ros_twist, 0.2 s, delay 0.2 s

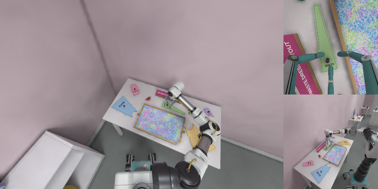R 608 -317 78, -1 0 -100, -31 95 0, 43, tips 0 -27 200, 25 14 200, -25 14 200. Base. Camera 83 -12 1062, 56 -2 -83, -4 -100 0

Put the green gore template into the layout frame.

twist: {linear: {x: 0.005, y: 0.004, z: -0.007}, angular: {x: 0.00, y: 0.00, z: 0.00}}
gripper: {position: 0.030}
thumb: {thumb_x: 0.000, thumb_y: 0.006, thumb_z: 0.004}
index: {index_x: -0.007, index_y: -0.006, index_z: 0.000}
middle: {middle_x: 0.009, middle_y: -0.006, middle_z: 0.004}
cmd_vel: {linear: {x: 0.000, y: 0.000}, angular: {z: 0.00}}
